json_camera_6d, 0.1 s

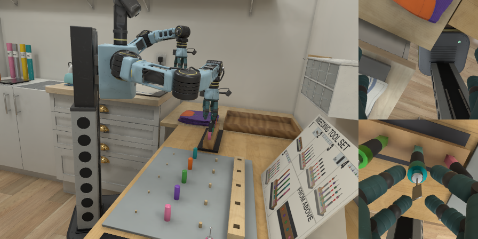R 139 -17 1177, -7 95 29, 4 29 -95, 24, tips 19 -20 131, 19 20 131, -19 15 130, -19 -15 130. L 4 -285 1492, -7 95 29, 21 30 -93, 112, tips 19 66 131, 19 -66 131, -19 -66 131, -19 66 131. Base. Camera 466, 6 -95 -29
{"right": {"position": [0.139, -0.017, 1.177], "rotation": [0.997, 0.050, 0.061, 0.043, 0.294, -0.955], "gripper": 0.024, "thumb": [0.019, -0.020, 0.131], "index": [0.019, 0.020, 0.131], "middle": [-0.019, 0.015, 0.130], "ring": [-0.019, -0.015, 0.130]}, "left": {"position": [0.004, -0.285, 1.492], "rotation": [0.976, 0.002, 0.217, 0.206, 0.301, -0.931], "gripper": 0.112, "thumb": [0.019, 0.066, 0.131], "index": [0.019, -0.066, 0.131], "middle": [-0.019, -0.066, 0.131], "ring": [-0.019, 0.066, 0.131]}, "base": [0.000, 0.000, 0.000]}

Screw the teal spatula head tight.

{"right": {"position": [0.139, -0.017, 1.177], "rotation": [0.995, 0.041, 0.094, 0.078, 0.296, -0.952], "gripper": 0.025, "thumb": [0.019, -0.021, 0.131], "index": [0.019, 0.020, 0.131], "middle": [-0.019, 0.020, 0.131], "ring": [-0.019, -0.020, 0.131]}, "left": {"position": [0.004, -0.285, 1.492], "rotation": [0.976, 0.002, 0.217, 0.206, 0.302, -0.931], "gripper": 0.112, "thumb": [0.019, 0.066, 0.131], "index": [0.019, -0.066, 0.131], "middle": [-0.019, -0.066, 0.131], "ring": [-0.019, 0.066, 0.131]}, "base": [0.000, 0.000, 0.000]}
